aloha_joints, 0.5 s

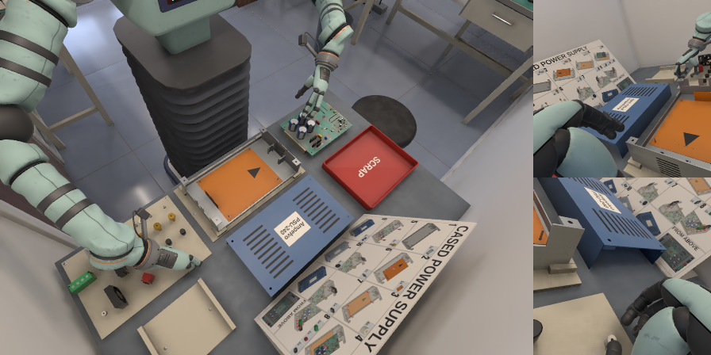R joints 33 61 -51 70 120 -41 -29, 495 -362 14, -7 19 -98, 87 49 3, 11, tips 14 23 91, 14 56 91, 5 37 62. L joints 15 51 -27 122 82 -56 31, 381 123 153, -12 -49 -86, -83 53 -19, 80, tips 13 7 104, 18 -84 106, 3 -86 105. Torso joints 323. Base. Camera 699 -352 731, -31 37 -88, 65 75 8
[0.264, 0.882, -0.468, 2.134, 1.426, -0.974, 0.547, 0.99, 0.013, 0.007, 0.104, 0.018, -0.084, 0.106, 0.003, -0.086, 0.105, 0.576, 1.064, -0.883, 1.220, 2.101, -0.713, -0.498, 0.13, 0.014, 0.023, 0.091, 0.014, 0.056, 0.091, 0.005, 0.037, 0.062, 0.323, 0.000, 0.000, 0.000]

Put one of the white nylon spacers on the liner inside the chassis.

[0.264, 0.882, -0.468, 2.135, 1.425, -0.974, 0.547, 0.99, 0.013, 0.007, 0.105, 0.018, -0.086, 0.106, 0.003, -0.086, 0.105, 0.564, 1.028, -0.873, 1.178, 2.103, -0.710, -0.538, 0.13, 0.014, 0.023, 0.090, 0.014, 0.056, 0.091, 0.005, 0.037, 0.062, 0.323, 0.000, 0.000, 0.000]
